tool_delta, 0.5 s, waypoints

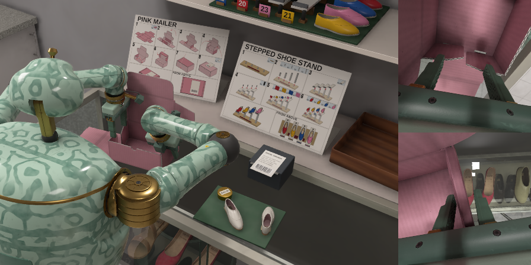R -78 1075 1312, 21 93 32, 91 -7 -40, 30. L -264 1016 1378, 0 100 0, -37 0 -93, 65. Base. Camera 1105, 1 60 80, 100 -2 0

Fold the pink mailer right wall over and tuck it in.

R502503499493500500479 L499500511499500500501 B500500500
